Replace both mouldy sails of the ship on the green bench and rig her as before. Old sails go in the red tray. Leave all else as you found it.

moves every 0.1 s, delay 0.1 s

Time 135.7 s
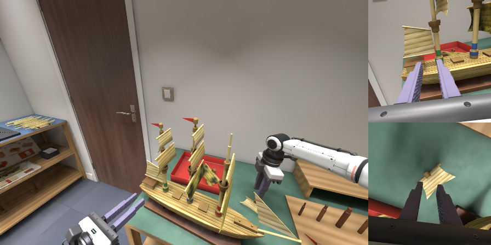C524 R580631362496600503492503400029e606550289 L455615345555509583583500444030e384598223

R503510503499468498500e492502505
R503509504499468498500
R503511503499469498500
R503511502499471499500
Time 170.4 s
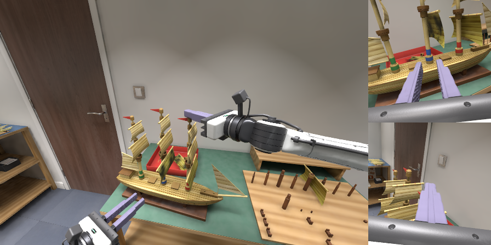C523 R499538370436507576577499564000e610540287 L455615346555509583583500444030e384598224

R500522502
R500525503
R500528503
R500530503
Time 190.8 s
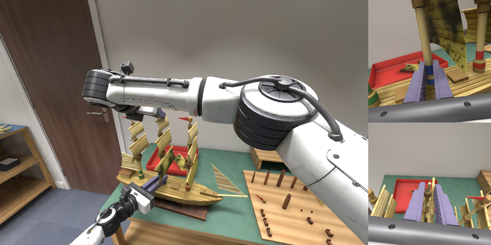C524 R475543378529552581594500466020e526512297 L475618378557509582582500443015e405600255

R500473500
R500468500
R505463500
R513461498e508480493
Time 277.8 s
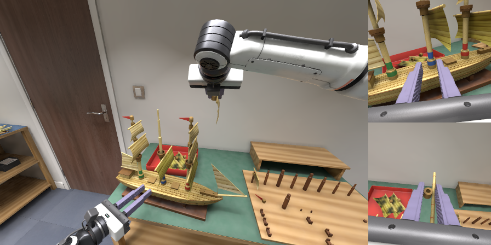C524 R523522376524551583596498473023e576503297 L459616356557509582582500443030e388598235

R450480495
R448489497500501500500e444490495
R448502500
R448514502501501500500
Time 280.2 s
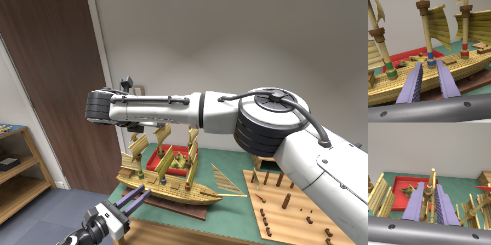C524 R474555377528549582595498469023e527519301 L459616356557509582582500443030e387598235

R500516500
R500509500
hold
hold
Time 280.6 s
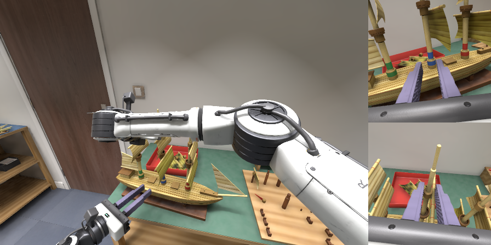C524 R474561377528549582595498469023e527522302 L459616356557509582582500443030e387598235

R500500500500500500516
hold
hold
hold
hold
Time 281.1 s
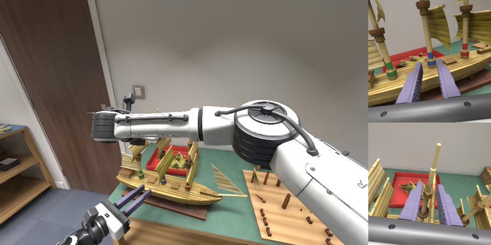C524 R474561377528549582595498469038e527522302 L459616356557509582582500443030e387598235

hold
R500499498
R497491490
R495481482
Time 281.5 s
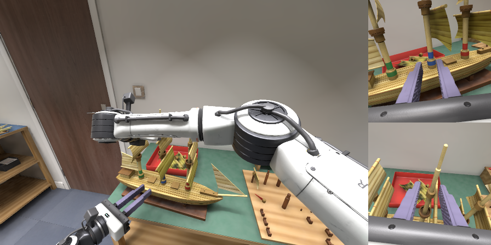C524 R474560375528549582595498469039e527521301 L459616356557509582582500443030e387598235

R496477473500497501500
R501479466500495502500e519478500
R513486461501494504500
R524494459501494504500
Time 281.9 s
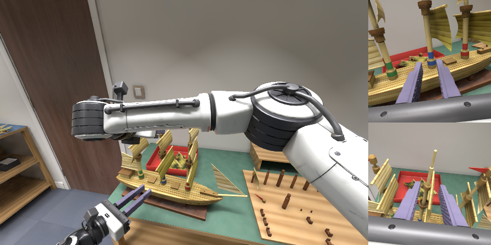C524 R473552363522549584597500474039e531515301 L459616356557508582582500443030e388598235

R533502462500494503500e544480501
R538508466500495503500e544475495
R544512472500496502500e545481494
R547516479499497501500e547491496
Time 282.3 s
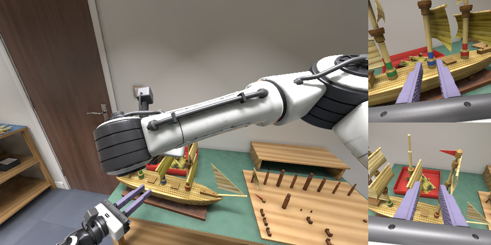C523 R488553347511548587599506484039e550506301 L459616357557508582582500443030e388598235

R549519487499498501500
R550521495499499500500
R549524503
R547525509
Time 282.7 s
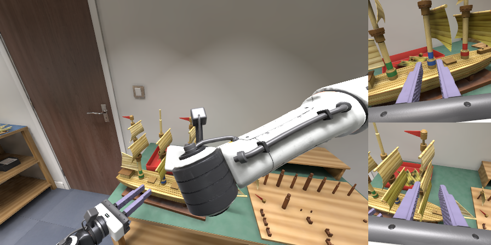C524 R509561342507549587599507488039e572505299 L459616356557509582582500443030e388598235

R546526514499501499500
R544527518
R542527521499502499500
R541527523499502498500
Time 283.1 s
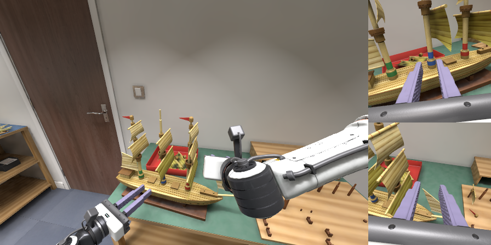C524 R529573348508550586599506487039e592514295 L459616356557509582582500443030e388598235

R540527524500502498500
R540527525500502498500
R540528525
R539527525500501499500e525525482
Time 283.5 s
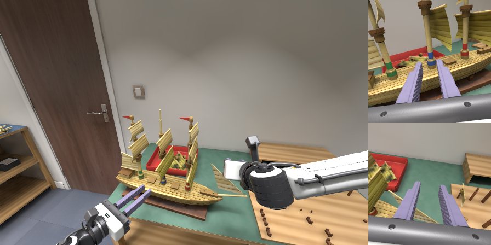C524 R547585359512550586599503484039e606523288 L459616356557509582582500443030e388598235

R539527524500502499500e519525485
R539528525500502499500e516521486
R538529525500501499500
R537530525500501499500
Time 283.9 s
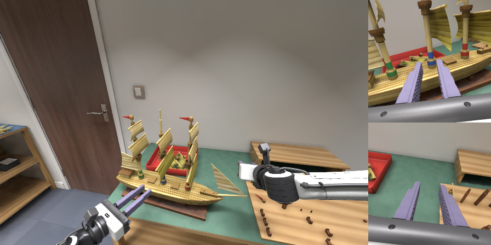C524 R567599372515550585598501482039e616535279 L459616356557509582582500443030e387598235

R535531525500501499500e505516496
R534532525e502516499
R533533524500501500500e497515502
R529533522
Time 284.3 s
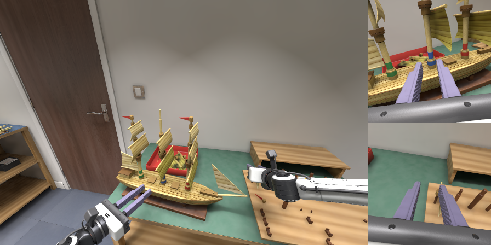C524 R583614383517550585598500480039e617542279 L459616356557509582582500443030e387598235

R522528517500500500500
R514520512
R506510507
hold
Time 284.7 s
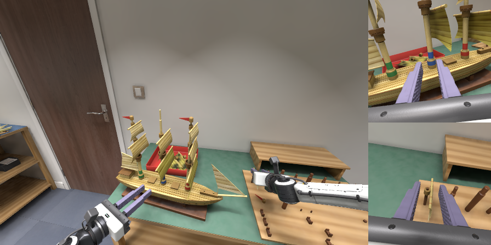C524 R591624388517550585598500480039e615546281 L459616356557509582582500443030e388598235

hold
hold
hold
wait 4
R500505506
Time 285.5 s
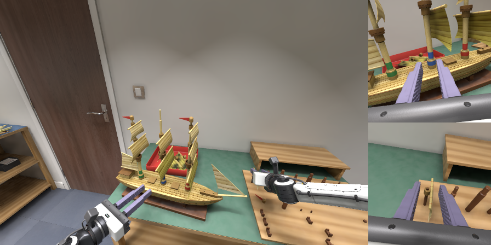C524 R590624388517550585598500480039e615546281 L459616356557509582582500443030e388598235

R501511511499501500500
R502512510
R502508508500500500500
R501507507
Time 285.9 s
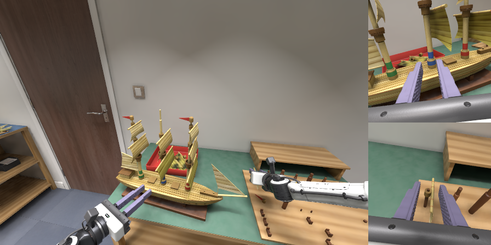C524 R591628392518551584598500479039e612548284 L459616356557509582582500443030e388598235

R501507507
R501504504
hold
hold
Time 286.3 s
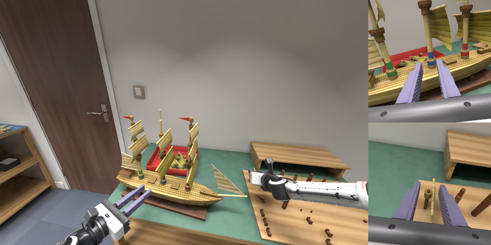C524 R591630394518550585598500480039e610550286 L459616356557509582582500443030e388598235

hold
hold
R501500500
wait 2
R500501500
hold
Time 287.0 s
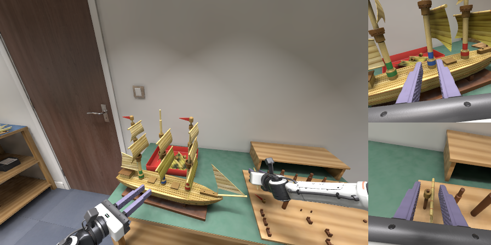C524 R592630394518550585598500480039e610550286 L459616356557509582582500443030e388598235

hold
R500500500500500500461
hold
hold
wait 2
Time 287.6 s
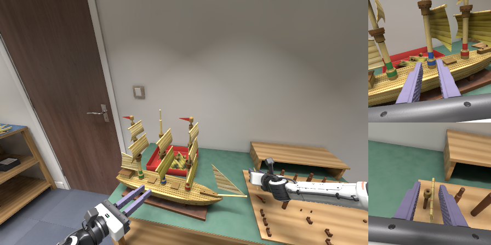C524 R592630394518550585598500480031e610550286 L459616356557509582582500443030e388598235

hold
hold
hold
R500492500
R500478500
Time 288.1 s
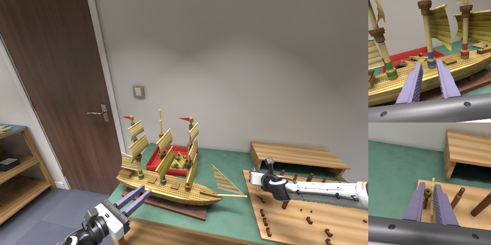C524 R592630394518550585598500480020e610550286 L459616356557509582582500443030e388598235

R500465500
R500458500e510476492
R497455500
R493453499
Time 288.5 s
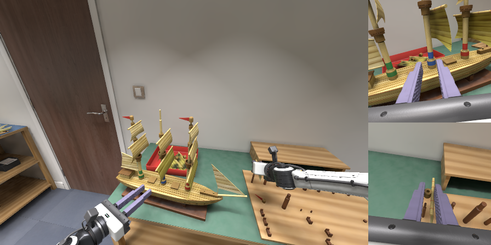C524 R591611394518550585598500480020e614540282 L459616356557509582582500443030e388598235

R486453497
R478454495
R472457493500501500500
R469459492
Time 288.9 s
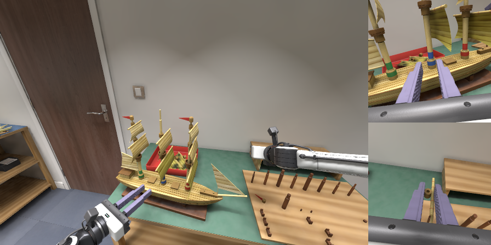C524 R584593392518550585598500479020e616534280 L459616356557509582582500443030e388598235

R467460492500501499500e489479508
R467461491500501499500
R467461491
R466461491500501500500
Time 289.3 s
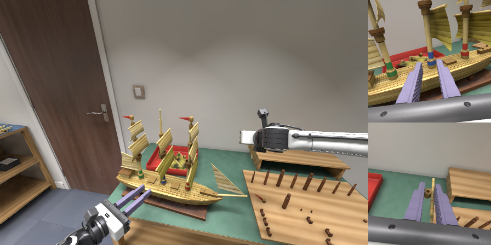C524 R569575388519550584598499478020e612525283 L459616356557509582582500443030e388598235

R466461492500502500500
R466462492
R466462491500501500500
R466462491500502500500
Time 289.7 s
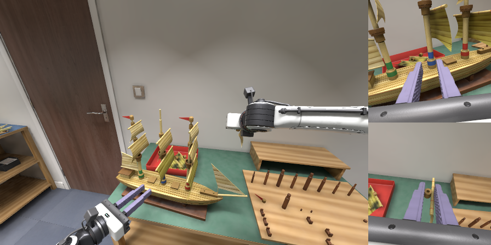C524 R552555384521550584597499476020e601514288 L459616356557509582582500443030e388598235

R465462491e471474508
R465462491500501499500
R465463491500501499500
R464464491500502500500
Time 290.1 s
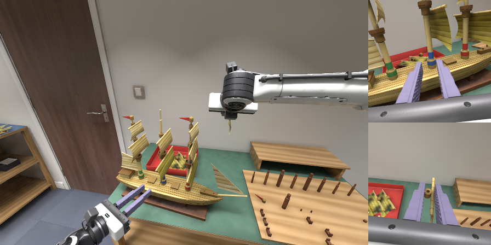C523 R538540381523550583597498474020e592506291 L459616357557509582582500443030e388598235

R463464492
R462465492500501500500
R460467492
R458470493501501499500e456483498
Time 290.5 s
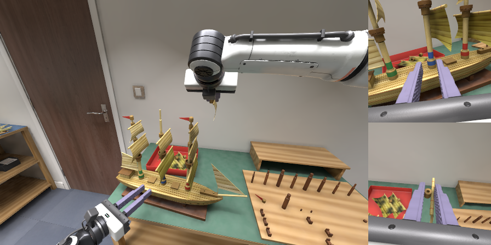C524 R521525377525551582596498472020e576498293 L459616356557509582582500443030e388598235

R455477494501501499500e452487497
R452485496500501500500e449494498
R450496499500501500500e448501499
R450508501
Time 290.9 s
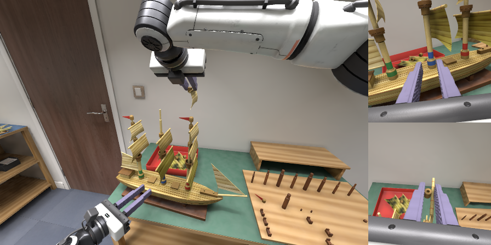C523 R498516375528551581595497469020e548493293 L459616357557509582582500443030e388598235

R452517504
R455522506501500500500
R462522505
R472517504
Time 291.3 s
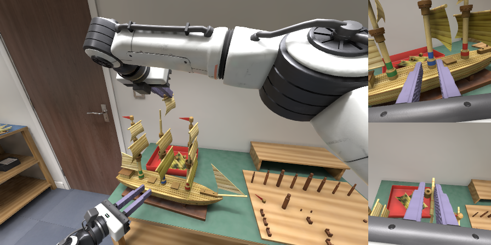C524 R480524377529551581595497469020e531499293 L459616356557509582582500443030e388598235

R483511503
hold
hold
hold
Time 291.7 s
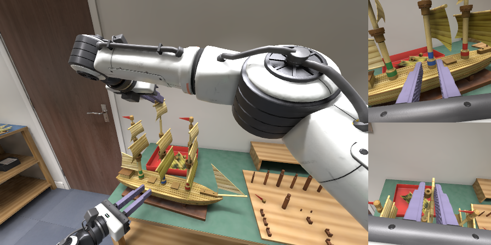C524 R474528378528550582595497469020e522504292 L459616356557509582582500443030e388598235

R500500500
R500500500
R504501499500500502500
R509501497500500504500
hold
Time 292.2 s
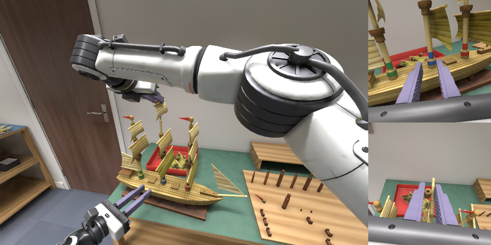C524 R474528378528550582595498469020e524503293 L459616356557509582582500443030e388598235

hold
R499501500
hold
hold
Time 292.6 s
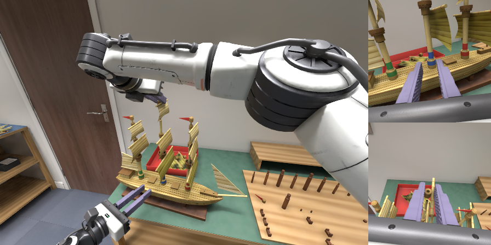C524 R476528377526551582595500469020e527502294 L459616356557509582582500443030e388598235

R500502499
R500504499
R500505500
R501505500
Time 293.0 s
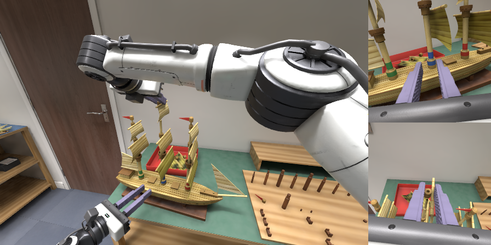C524 R476529377526551582595500469020e528503294 L459616356557509582582500443030e388598235

R500504499501500500500
R500504499
R500505499e500498499
R501505499
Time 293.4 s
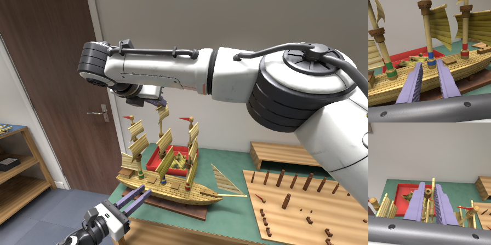C523 R476532377526550582595501469020e528503294 L459616356557509582582500443030e388598235

R500503499
R500503500
R500504501
R500504500
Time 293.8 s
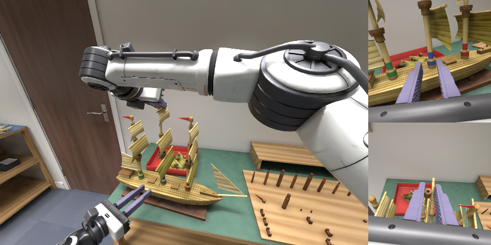C524 R476533377526550582595501469020e528503294 L459616356557509582582500443030e388598235

R500504500
R500505500
R500505500
R500505500
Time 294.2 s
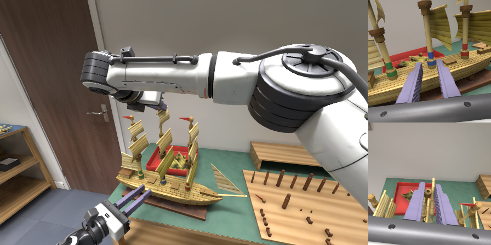C524 R476535377526550582595501469020e529504295 L459616356557509582582500443030e388598235

R500506500
R499506500
R499506500
R500506500
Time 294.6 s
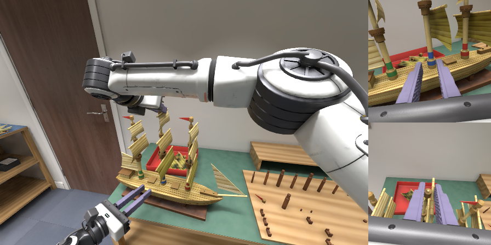C524 R476537377526550582595501469020e529505295 L459616356557509582582500443030e388598235

R500506500
R500505500
R500505500
R500505500
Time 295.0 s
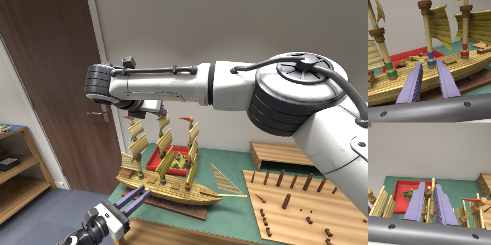C524 R476540377526550582595501469020e529506296 L459616356557509582582500443030e388598235

R500505500
R500505500
R500505500
hold
